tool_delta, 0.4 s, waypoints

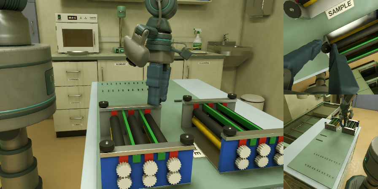R 37 184 569, -5 99 -9, -51 -10 -86, 25. Base. Camera 296, 0 28 96, 100 -1 0

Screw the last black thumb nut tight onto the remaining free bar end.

R492495499501491590475 B501499500
